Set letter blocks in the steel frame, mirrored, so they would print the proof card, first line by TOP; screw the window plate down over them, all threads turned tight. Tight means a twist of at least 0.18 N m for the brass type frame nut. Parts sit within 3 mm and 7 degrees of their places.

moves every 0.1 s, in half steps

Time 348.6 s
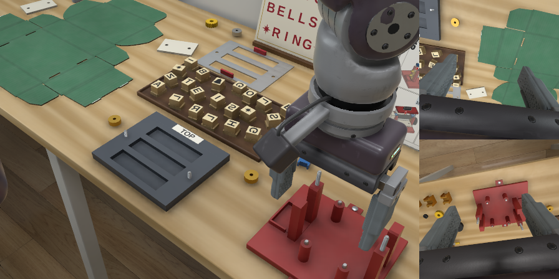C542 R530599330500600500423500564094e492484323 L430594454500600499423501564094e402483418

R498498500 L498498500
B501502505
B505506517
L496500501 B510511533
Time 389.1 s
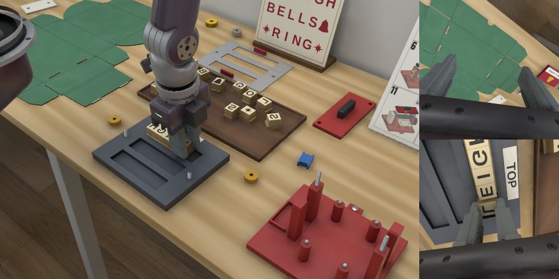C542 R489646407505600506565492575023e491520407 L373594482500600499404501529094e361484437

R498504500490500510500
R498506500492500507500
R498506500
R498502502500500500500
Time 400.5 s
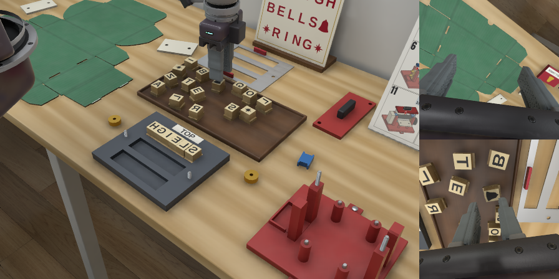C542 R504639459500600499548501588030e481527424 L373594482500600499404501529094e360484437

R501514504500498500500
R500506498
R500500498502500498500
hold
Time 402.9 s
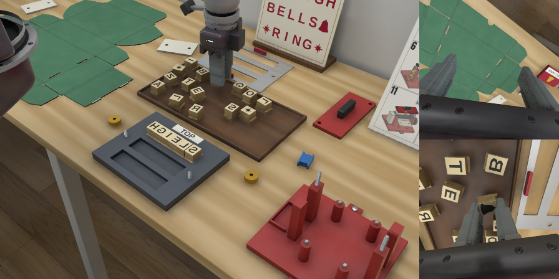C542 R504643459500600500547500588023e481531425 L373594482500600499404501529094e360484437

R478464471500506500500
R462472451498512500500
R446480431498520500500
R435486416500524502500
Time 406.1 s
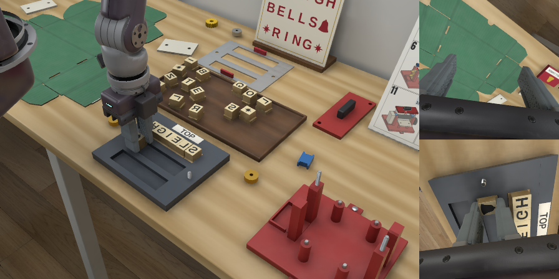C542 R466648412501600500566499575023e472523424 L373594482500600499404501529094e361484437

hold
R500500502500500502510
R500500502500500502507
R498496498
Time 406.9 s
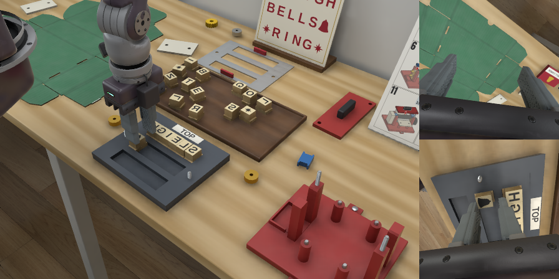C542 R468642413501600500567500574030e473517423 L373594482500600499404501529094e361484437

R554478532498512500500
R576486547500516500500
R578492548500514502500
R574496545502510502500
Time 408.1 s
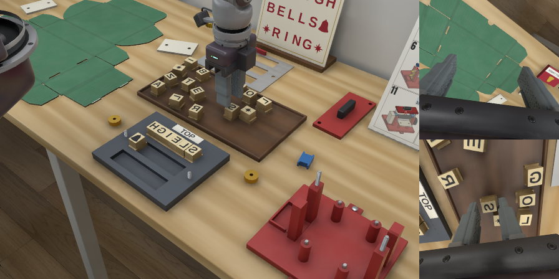C542 R509642439500600499564501577030e488522416 L373594482500600499404501529094e360484437

hold
hold
hold
R497510497502500500500
R497522497
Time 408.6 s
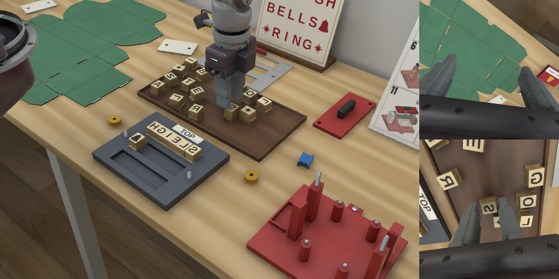C542 R508643439500600500564500577030e489523416 L373594482500600499404501529094e360484437

R498526498
R498524498
R498512498
R498502498502500500470
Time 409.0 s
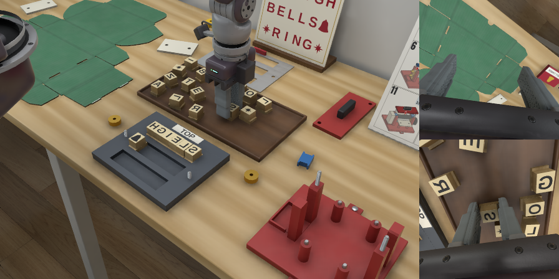C542 R508648438500600500564500577030e489528417 L373594482500600499404501529094e360484437

hold
hold
hold
R498496500
R498482500
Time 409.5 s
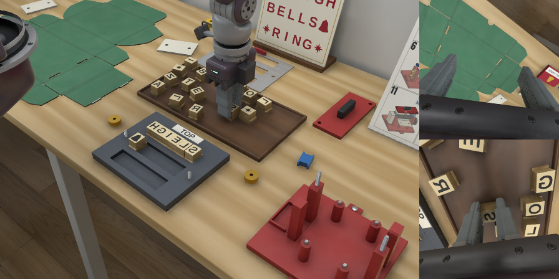C542 R508648438500600501564500577023e490527416 L373594482500600499404501529094e361484437

R498468498498498500500
R493462494498492500500
R490462492500480500500
R484472488500458500500
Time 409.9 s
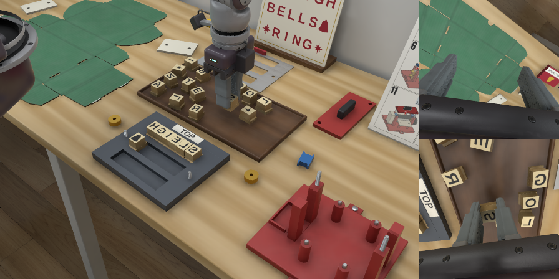C542 R507641438500600500558500582023e488520415 L373594482500600499404501529094e361484437

R483484486500434500500
R481490484500416502500
R481492484500404502500
R483494486500398500500
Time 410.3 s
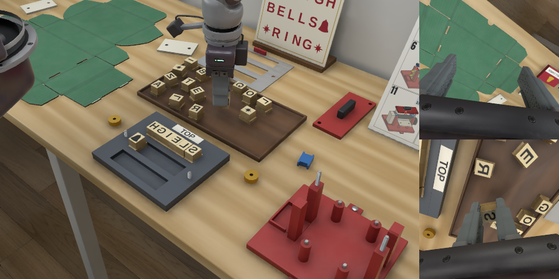C542 R504639435500600500501500600023e487517415 L373594482500600499404501529094e361484437

R483494486500396500500
R483494486500398500500
R483494486500398500500
R483496486500398502500
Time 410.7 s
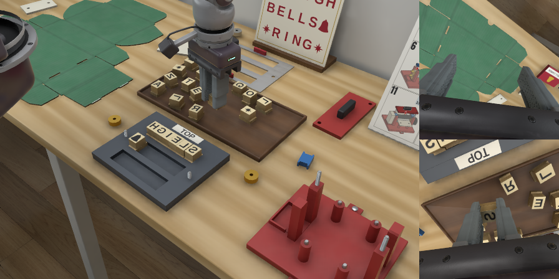C542 R500638432500600500429500571023e486515414 L373594482500600499404501529094e361484437

R483496486500398502500
R483496486500398500500
R481496484500398500500
R481496484500398500500
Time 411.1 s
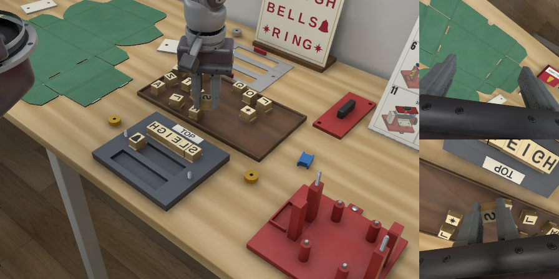C542 R497637429500600500400500501023e485513414 L373594482500600499404501529094e361484437

R477496483500398500500
R474496480502410500500
R469498475502428502500
R451498461500452502500
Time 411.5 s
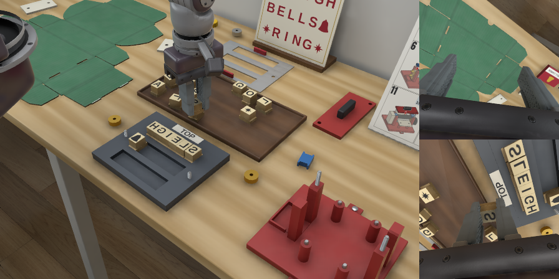C542 R491637424500600500421500438023e483511414 L373594482500600499404501529094e361484437

R432498446500472498500
R422500438508484493500
R423502440513490488500
R440504454512492490500
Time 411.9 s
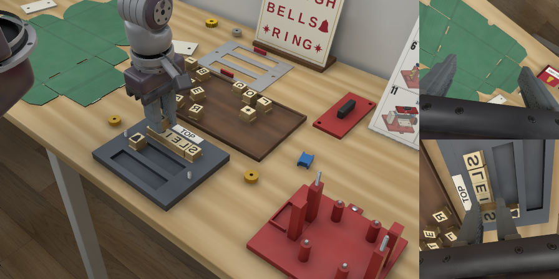C542 R475638412505600505432507427023e478512415 L373594482500600499404501529094e361484437

R462510469508494492500
R481520484
R495524495502498498500
R500516500
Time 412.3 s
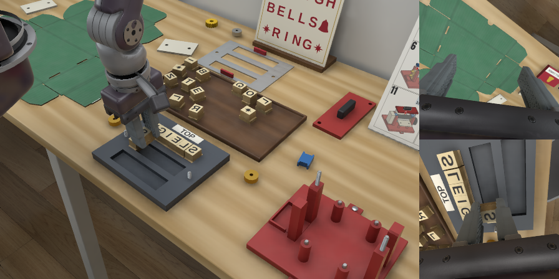C542 R470642408508599509435512425023e476518418 L373594482500600499404501529094e361484437

R498504498
hold
R498498498
R500500500
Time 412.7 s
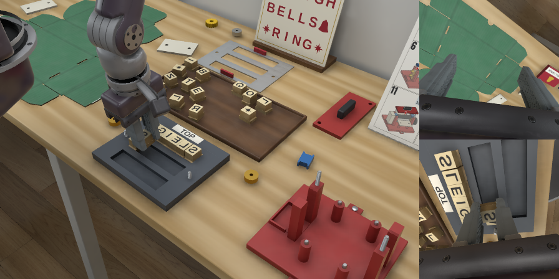C542 R470642408508599510435513425023e476519418 L373594482500600499404501529094e361484437

R500508500
R498514502
R496514501
R496510499e504514511 Le500500498
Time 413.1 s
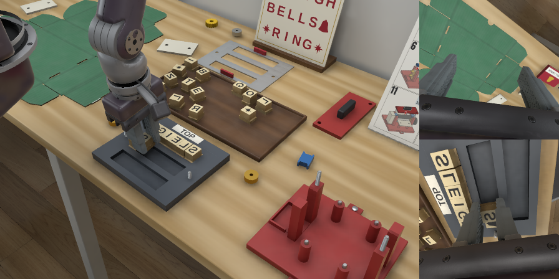C542 R470645409508599509435513425023e476522419 L373594482500600499404501529094e361484437

hold
R498502498500500502500
R498502498492500507500
R500502500487500512500
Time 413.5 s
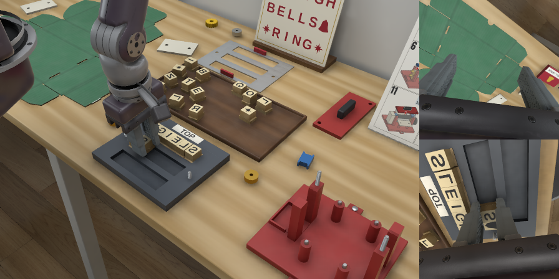C542 R470646408506600507435509425023e477523420 L373594482500600499404501529094e360484437

R500506500488500510500
R498506500492500507500
R498504502
R498502502
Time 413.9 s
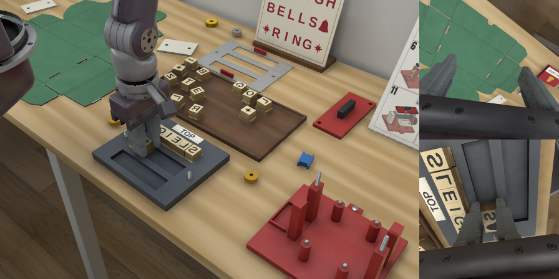C542 R470648409500600501434501424023e478523420 L373594482500600499404501529094e360484437

R498500500
hold
hold
R500498500500500500510
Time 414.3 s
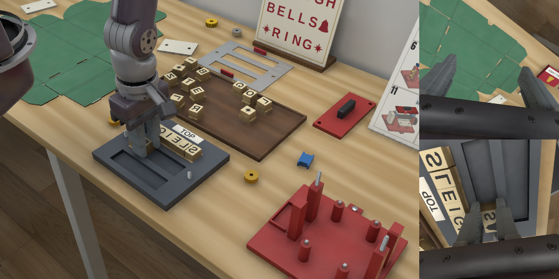C542 R470648409501600501434501424023e478523420 L373594482500600499404501529094e360484437

R500498500500500500507
hold
hold
R498496498
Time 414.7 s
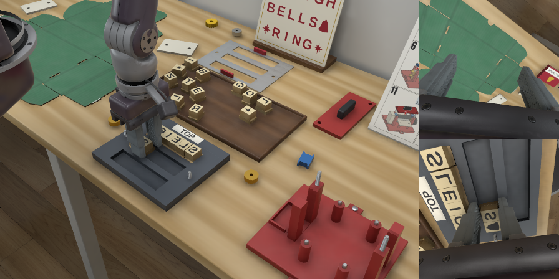C542 R470648409501600501434501424030e478523420 L373594482500600499404501529094e360484437

R498486498
R500474500
R502468509
R507470522498498500500
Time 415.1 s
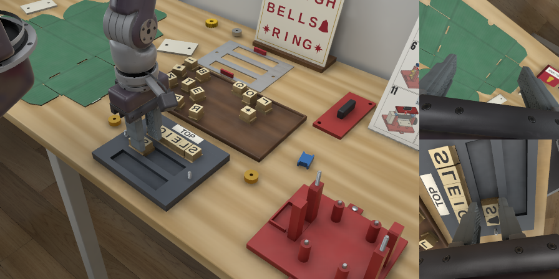C542 R470643410501600501434501424030e477518419 L373594482500600499404501529094e360484437

R516476549498494500500
R523484573500492502500
R527492582500494502500
R529496584500496500500
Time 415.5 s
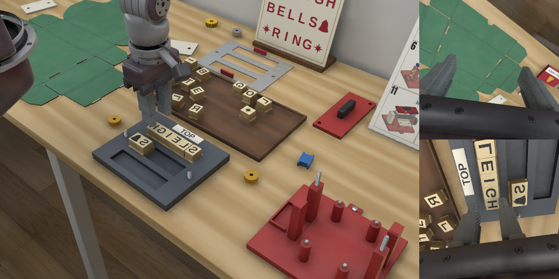C542 R475640424500600500438500422030e473513421 L373594482500600499404501529094e360484437

R523496571500514500500
R517498551500540498500
R513498536500564498500
R509498526500582498500
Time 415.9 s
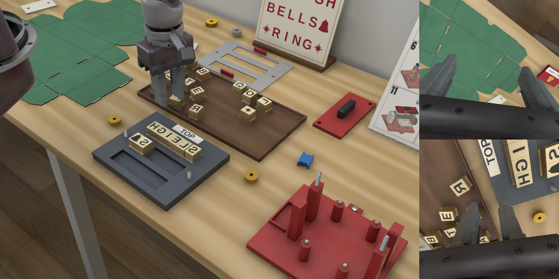C542 R479640437500600499419500441030e472514424 L373594482500600499404501529094e360484437

R507498524500592498500
R506500520500596498500
R506500518502592500500
R506498520502582500500
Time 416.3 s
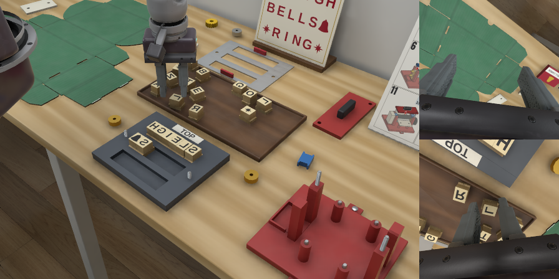C542 R481640442500600500400500508030e472516424 L373594482500600499404501529094e360484437

R508498520500564500500
R507498522500546498500
R504506517500526498500
R501514506500510500500
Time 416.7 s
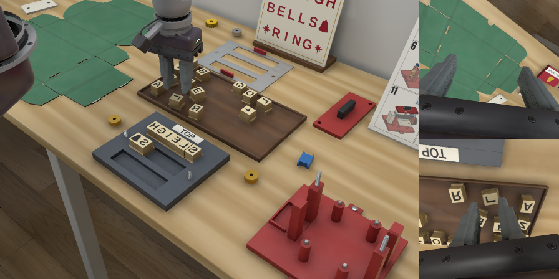C542 R482640447501600499410501543030e471517426 L373594482500600499404501529094e360484437

R500512502
hold
hold
R498510500502496500500
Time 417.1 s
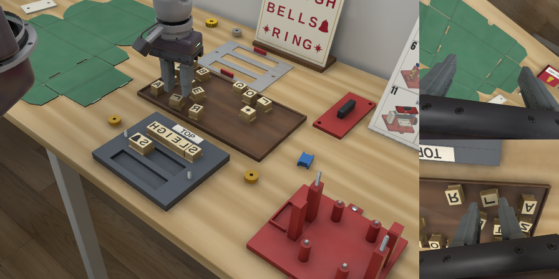C542 R482642447500600500410500544030e471519426 L373594482500600499404501529094e360484437

R496524499
R496528499
R498524500
R500512500
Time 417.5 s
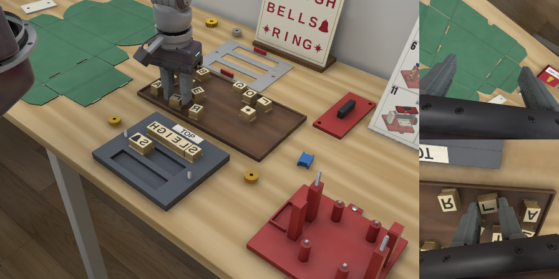C542 R482648447500600500410500543030e472525427 L373594482500600499404501529094e360484437

R498502498500498500470
hold
hold
hold
R500496498
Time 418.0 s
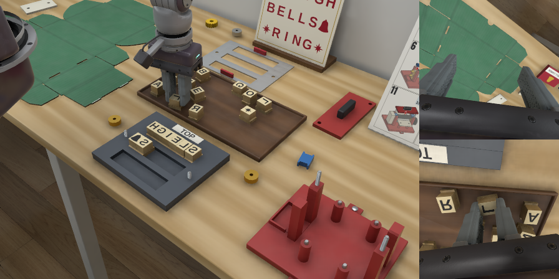C542 R482648447500600500409500542023e472525427 L373594482500600499404501529094e360484437

R500484498
R498470498500502500500
R497462493500508500500
R496462489500518500500
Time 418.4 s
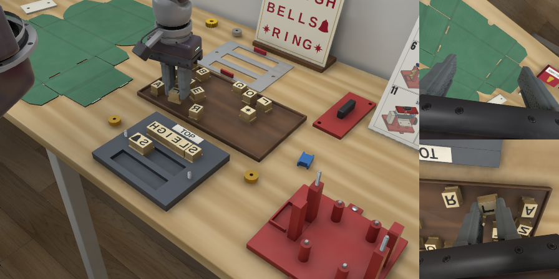C542 R482643447500600500410500544023e471520426 L373594482500600499404501529094e360484437

R496472481498540500500
R497484477498562500500
R495490476500580500500
R495492478500592498500
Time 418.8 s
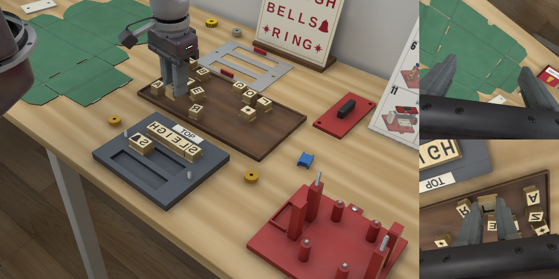C542 R481639443500600500438500578023e472515424 L373594482500600499404501529094e360484437

R495494476498598500500e506492501 Le500504502
R495494476500600500500
R495496474500598498500
R494494470500592498500
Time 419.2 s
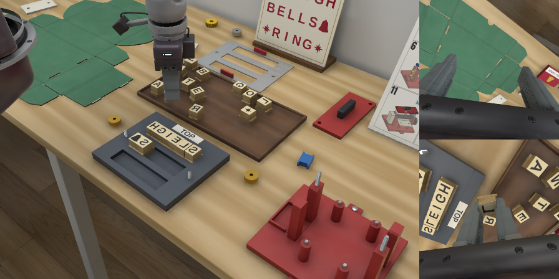C542 R480638438500600500508500600023e473513423 L373594482500600499404501529094e360484437

R492494463500578500500
R488494450500562500500
R485496427500540500500
R484498404500524498500
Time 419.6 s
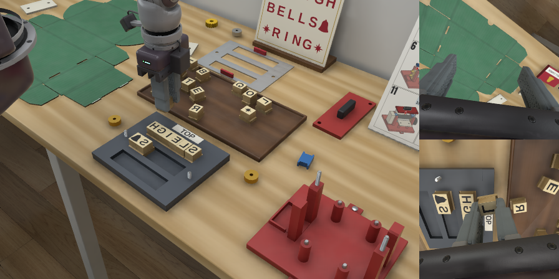C542 R478637426500600500553500585023e475511420 L373594482500600499404501529094e360484437

R483500400508518493500
R486502407513518488500
R487504430513514488500
R491510455508510492500
